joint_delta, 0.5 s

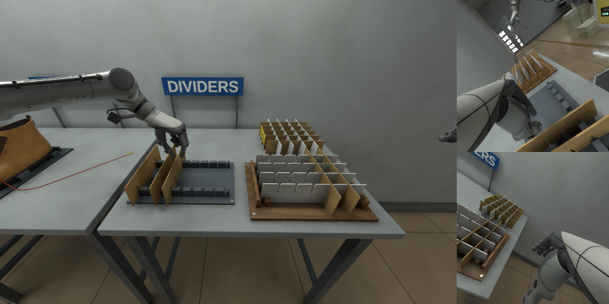R joints 11 106 19 122 97 -77 41, 503 -449 251, 0 0 -100, 100 0 0, 104, tips 9 -10 133, 25 112 135, 7 113 135, -11 113 131. L joints 91 83 -76 110 133 -59 -43, 574 255 126, 2 -6 -100, -14 99 -6, 5, tips 16 -35 134, 17 -66 135, 7 -47 80, -11 -44 71. Torso joints 500. Base. Head 9 33. Camera 141 13 438, 83 13 -55, 15 -99 0

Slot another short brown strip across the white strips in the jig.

R500500500500499500500500t500500500i500500500 L479507500495501497479499t500500500i500500500m500500499r500500499 B500500500
